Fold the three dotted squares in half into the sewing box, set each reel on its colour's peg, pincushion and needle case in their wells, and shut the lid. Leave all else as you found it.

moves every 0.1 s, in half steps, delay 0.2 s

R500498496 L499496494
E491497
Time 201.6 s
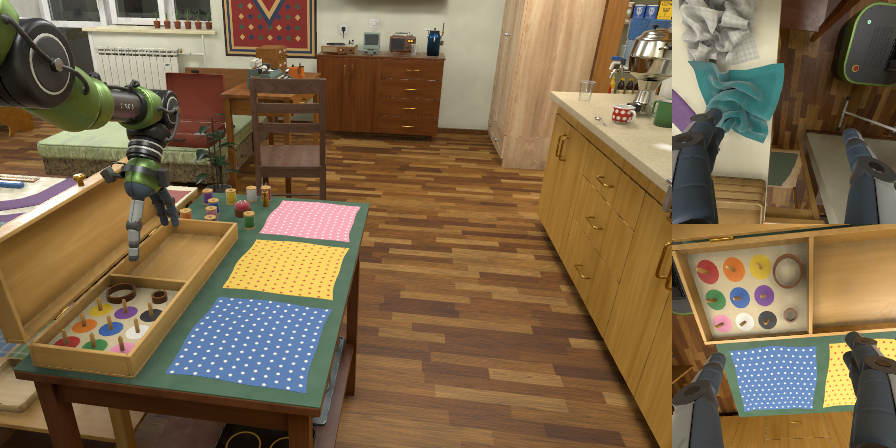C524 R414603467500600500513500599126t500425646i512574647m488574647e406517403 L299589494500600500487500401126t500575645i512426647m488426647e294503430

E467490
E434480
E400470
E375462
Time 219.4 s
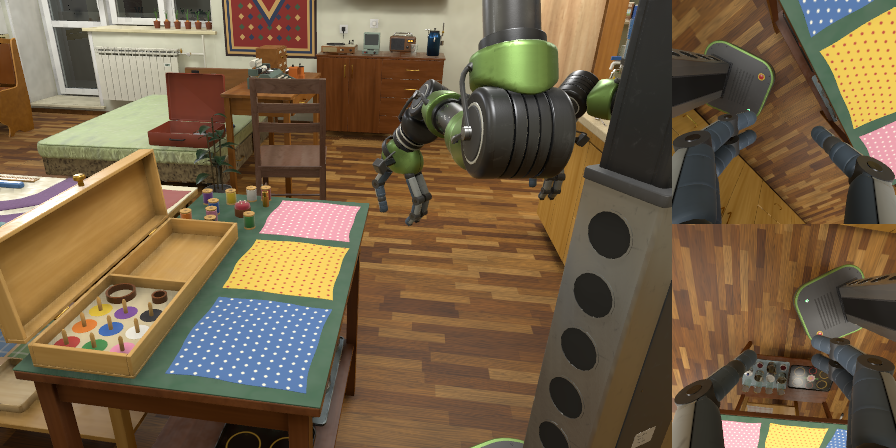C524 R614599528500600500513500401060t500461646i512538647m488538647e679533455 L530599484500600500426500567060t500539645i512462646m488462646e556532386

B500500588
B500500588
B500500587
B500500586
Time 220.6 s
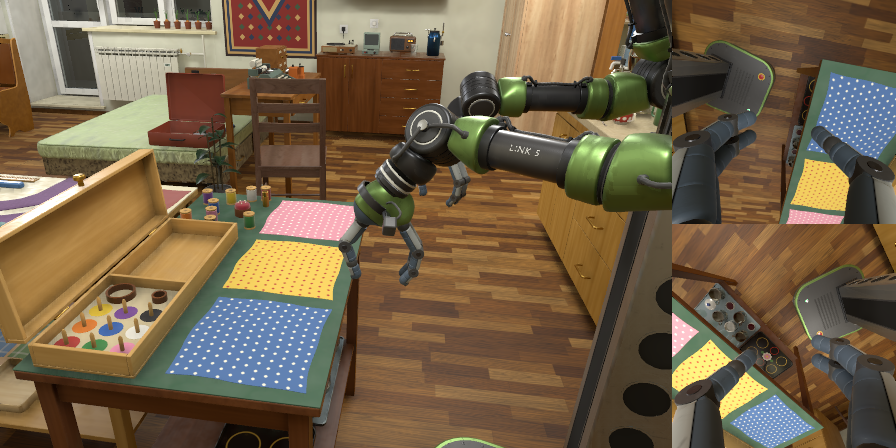C524 R556599512500600500574500432060t500461646i512538647m488538647e654533496 L519599425500600500400500505060t500539645i512462646m488462646e600532366

B500500549
B500500543
B500500537
B500500531
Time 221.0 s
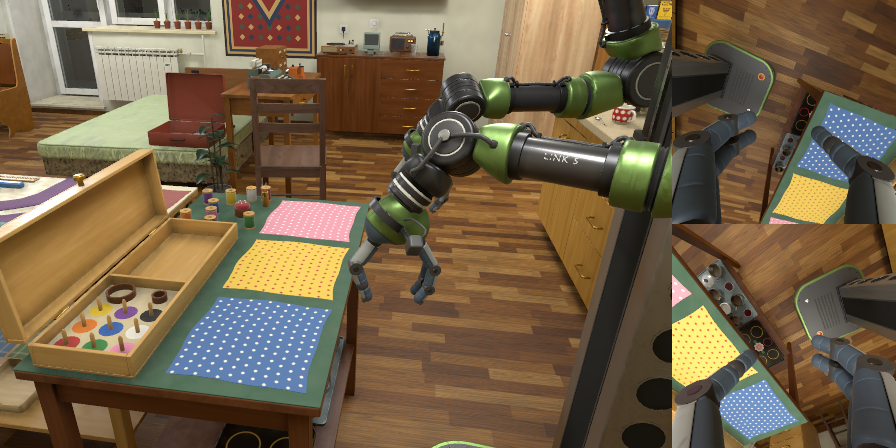C524 R545599503500600500584500445060t500461646i512538647m488538647e644533503 L523599411500600500401500488060t500539645i512462646m488462646e612532366

B500500524
B500500516
B500500509
B503500503
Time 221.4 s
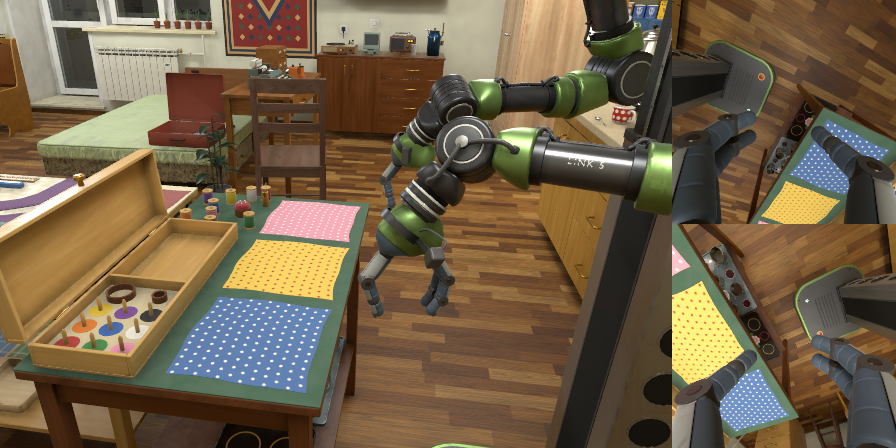C524 R539599497500600500589500454060t500461646i512538647m488538647e638533507 L526599403500600500402500478060t500539645i512462646m488462646e620532367

B514500500
B526500499
B530500500
B522500500
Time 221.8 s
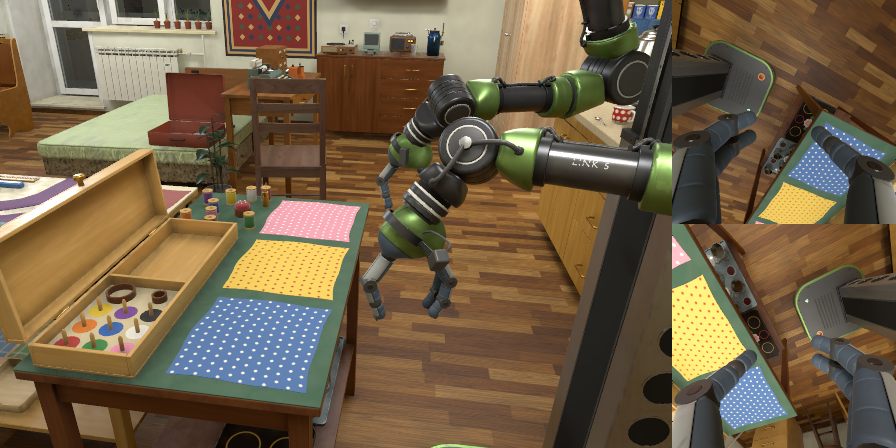C524 R536598496499600500589501455060t500461646i512538647m488538647e632533508 L525598402499600500403499478060t500539645i512462646m488462646e615532367

hold
B502500500
B500500500
B501500500
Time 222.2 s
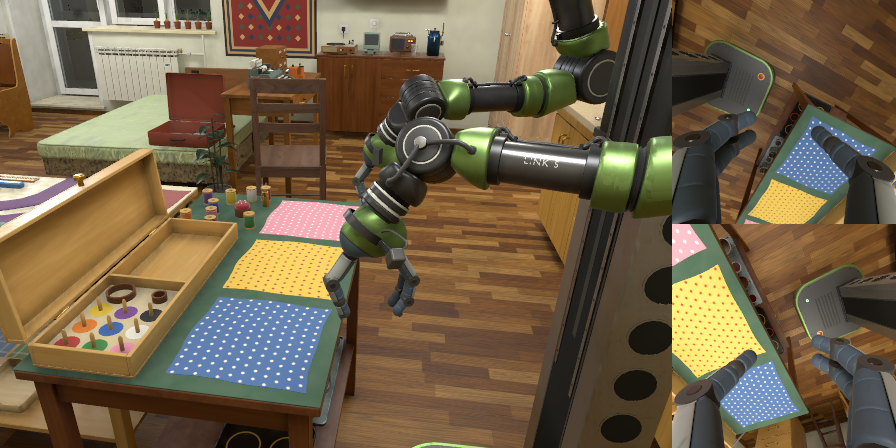C524 R525599498501600500589499455060t500461646i512538647m488538647e626533508 L513599404501600500403501478060t500539645i512462646m488462646e609533368

B503500500
B505500500
B507500500
B507500500
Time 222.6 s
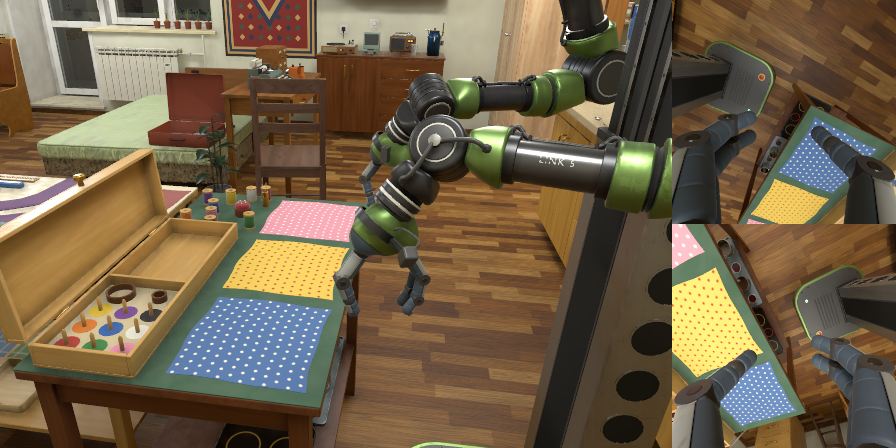C524 R528598497499600500589501455060t500461646i512538647m488538647e625533509 L516598403499600500403499478060t500539645i512462646m488462646e608533368

B508500500
B508500500
B508500500
B508500500
